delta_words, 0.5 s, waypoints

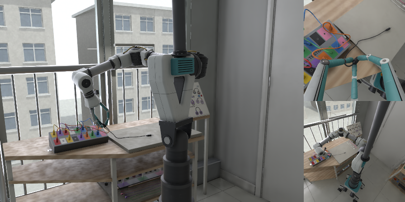R -285 393 1396, 21 89 39, 75 10 -65, 12, tips 0 -9 199, 16 8 200, -8 5 199. Base. Camera 533, 0 18 98, 100 1 0

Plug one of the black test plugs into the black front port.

R left 64 up 31 near 13 tipnear 1 cw 3 tipleft 24 close 11t500508497i486493495m512492495
